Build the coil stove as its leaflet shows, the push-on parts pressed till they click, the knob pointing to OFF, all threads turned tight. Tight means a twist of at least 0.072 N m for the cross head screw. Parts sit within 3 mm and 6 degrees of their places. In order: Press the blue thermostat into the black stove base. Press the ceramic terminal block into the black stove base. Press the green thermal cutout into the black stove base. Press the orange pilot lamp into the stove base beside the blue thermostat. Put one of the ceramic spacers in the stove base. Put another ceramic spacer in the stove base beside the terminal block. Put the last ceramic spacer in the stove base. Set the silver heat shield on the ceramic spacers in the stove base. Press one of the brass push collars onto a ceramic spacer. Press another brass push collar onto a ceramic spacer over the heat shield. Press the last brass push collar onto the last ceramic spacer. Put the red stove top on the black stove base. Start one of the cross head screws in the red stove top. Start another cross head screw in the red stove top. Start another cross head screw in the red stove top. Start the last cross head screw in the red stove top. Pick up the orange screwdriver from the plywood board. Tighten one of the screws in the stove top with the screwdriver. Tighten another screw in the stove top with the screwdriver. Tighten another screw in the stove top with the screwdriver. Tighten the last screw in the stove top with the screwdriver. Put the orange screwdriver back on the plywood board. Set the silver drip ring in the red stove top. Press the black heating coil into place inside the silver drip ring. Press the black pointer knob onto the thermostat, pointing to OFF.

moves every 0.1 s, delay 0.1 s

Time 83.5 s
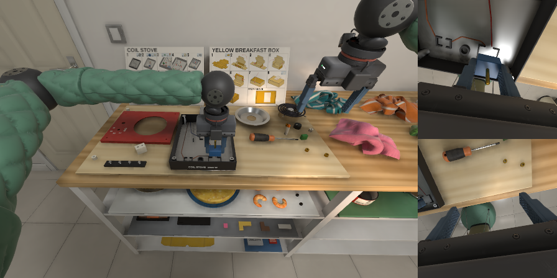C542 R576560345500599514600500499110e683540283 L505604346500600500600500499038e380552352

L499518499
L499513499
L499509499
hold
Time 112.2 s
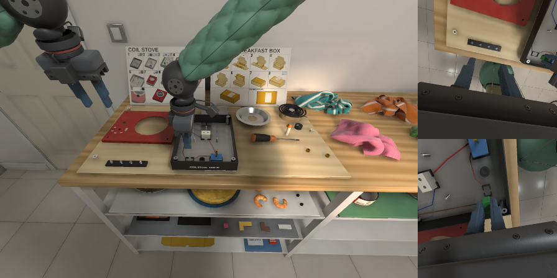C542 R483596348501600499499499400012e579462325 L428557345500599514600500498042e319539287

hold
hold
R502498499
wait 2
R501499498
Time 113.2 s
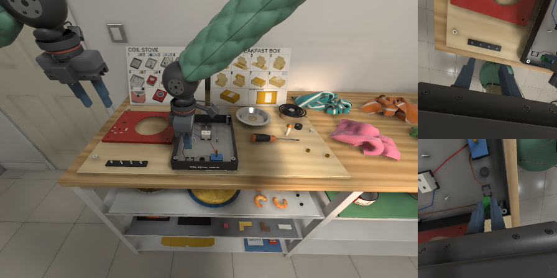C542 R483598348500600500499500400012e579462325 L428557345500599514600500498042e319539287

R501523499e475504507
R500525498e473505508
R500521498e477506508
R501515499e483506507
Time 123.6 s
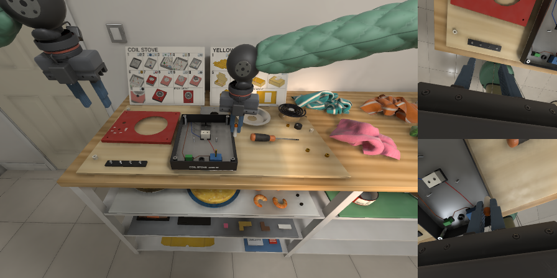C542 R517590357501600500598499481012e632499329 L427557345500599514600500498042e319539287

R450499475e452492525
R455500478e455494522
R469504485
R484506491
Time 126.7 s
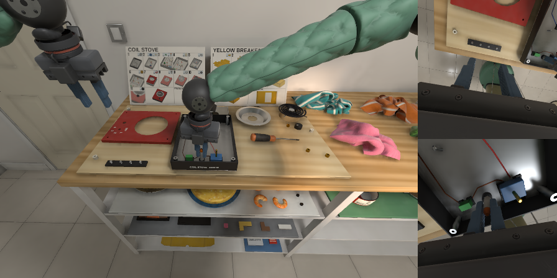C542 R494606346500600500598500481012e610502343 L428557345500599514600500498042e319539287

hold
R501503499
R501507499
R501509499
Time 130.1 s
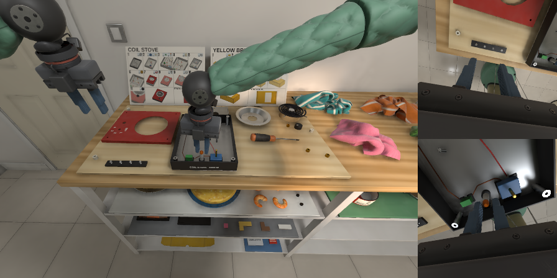C542 R496597346500600500598500482020e614498339 L420567347501599510600499498037e315544279

R542467497502497500500e544492472 L462544507496500501500
R554470497503497500500e554497466 L461547508495500501500
R557473497503497500500e554501463 L463544508495500500500
R557475497503497499500e552504462 L468540506496499500500
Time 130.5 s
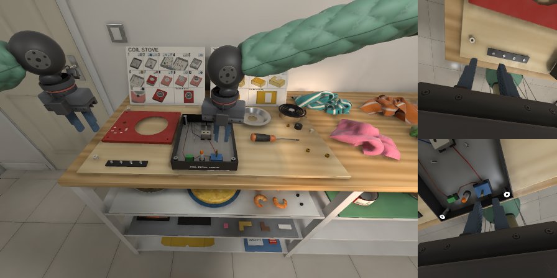C542 R516585345500600504599501486020e636495324 L404586351501600503600499498037e310551266

R557474497502496499500e551507459 L473537505497500501500
R557474497502496499500e550510457 L485528503
R558474497502497499500e549514454 L495521500
R558475497503497499500e545516453 L501509499
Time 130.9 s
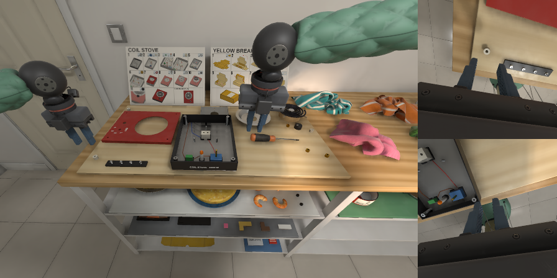C542 R539574344500600507600501491020e659499304 L396600352500600500600500498037e309554261

R557475497503497499500e542519453 L501502499
R557473497503497499500e539522453
R555474497502497499500e535523455
R552476497502497499500e530523458
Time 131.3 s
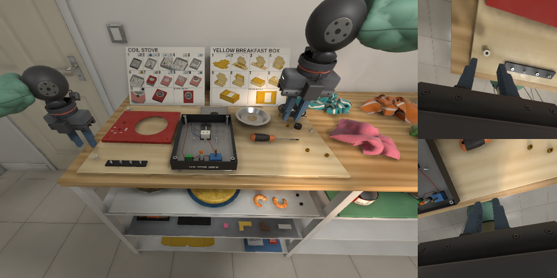C542 R562564344500599511600500495020e676508283 L395600352500600500600500498037e308554261

R545480497502497499500
R534485498
R523490499501499500500
R511494500
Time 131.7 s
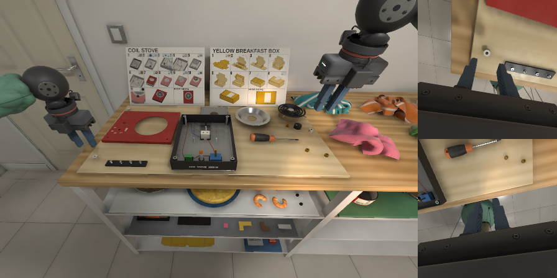C542 R577558343500599514600500499020e684516271 L395600353500600500600500498037e308555262

hold
hold
hold
hold
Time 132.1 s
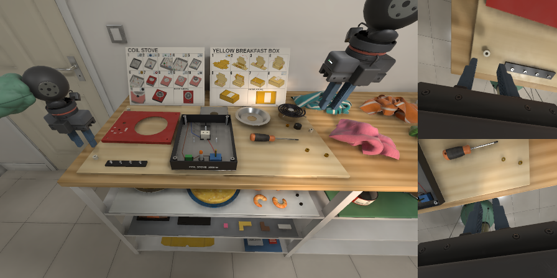C542 R578557343500599514600500499020e684516270 L395600353500600500600500498037e308555261

hold
L501498499
R500499498 L501498499
L501498499
R500499499
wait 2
L500504499
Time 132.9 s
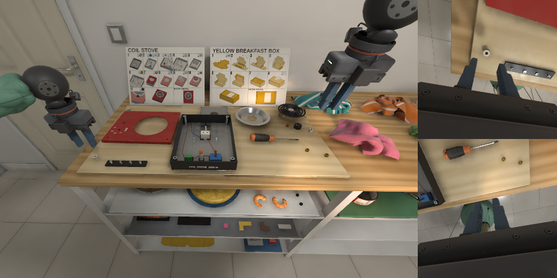C542 R577557343500599514600500499020e684516270 L396600353500600500600500498037e308554262

L500511499
L500519499
L499524500500499500500
L499525499
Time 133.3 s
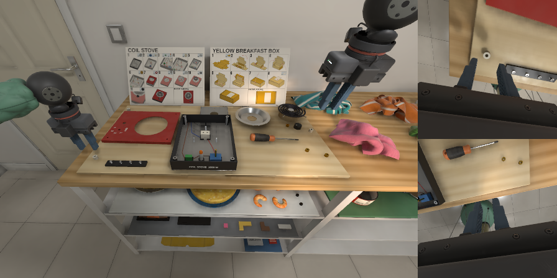C542 R577557343500599514600500499020e684516270 L395606353500600500600500498037e308556261

L500523499
L501517499
L501512499
L501505499
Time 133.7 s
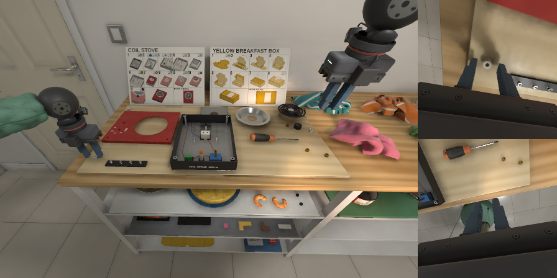C542 R577557343500599514600500499020e684516270 L395616353500600500600500499037e308558261

L500501499
hold
L501498499500500500463
L501498499
hold
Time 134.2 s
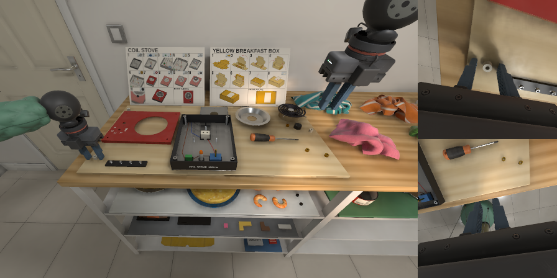C542 R577557343500599514600500499020e684516270 L395617353500600500600500499037e308558261

hold
hold
hold
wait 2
L500490499
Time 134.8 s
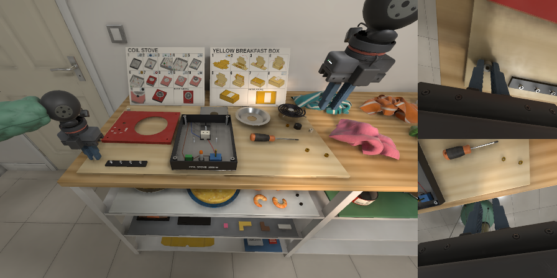C542 R577557343500599514600500499020e684516270 L395617353500600500600500499014e308558261

L501480499
L501465499
L504456500500501500500
Re499499503 L517457503500503500500e506490523
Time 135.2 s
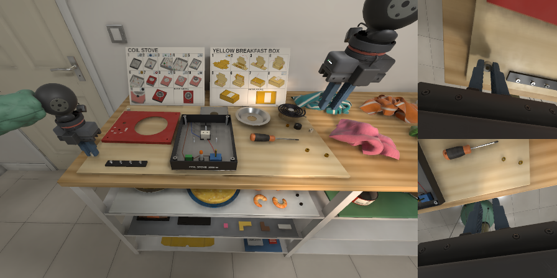C542 R577557343500599514600500499020e684516270 L395607353500600500600500499014e308556262

L533466506500505500500
L549480510500508500500
L560493513500510500500
L566498514500511500500e529496569
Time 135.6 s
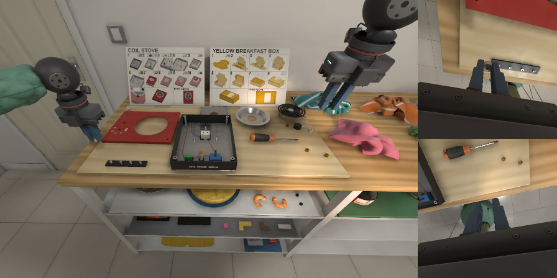C542 R577557344500599514600500499020e684516270 L410595356500600500599500490014e314553281

L566498513500511500500
L566498513500511500500
L566499512500511500500
L565499513500511499500e544498561
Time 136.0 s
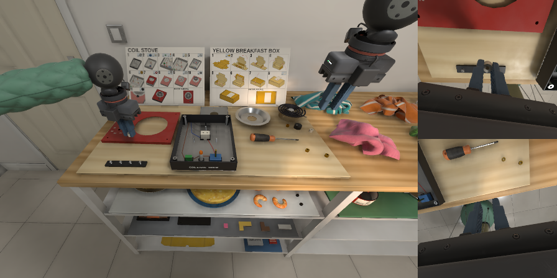C542 R577557343500599514600500499020e684516270 L438595362499600500597501474014e329552308

L565499513501511499500
L564498513501511499500
L562498513500510500500
L558499512500510500500e550498545
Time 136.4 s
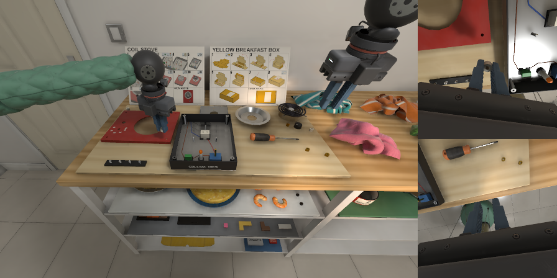C542 R577557343500599514600500499020e684516269 L465595368500600500591500459014e349550330

L551501510500509499500
L536503507501506499500
L519507503501503499500
L506505501
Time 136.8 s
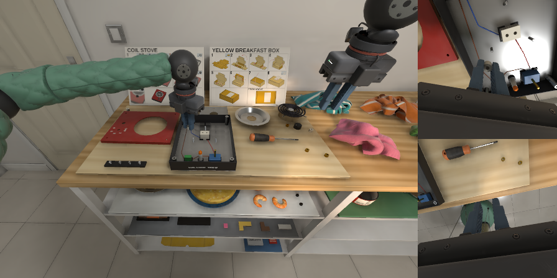C542 R577557343500599514600500499020e683516269 L484597372500600500586500450014e362551341

hold
L499499499500500500500
hold
hold
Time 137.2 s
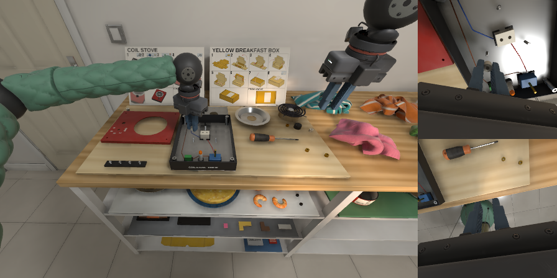C542 R577557343500599514600500499020e684516269 L485598372500600500586500449014e363551342

L499498499
L498498499
L497498499
hold
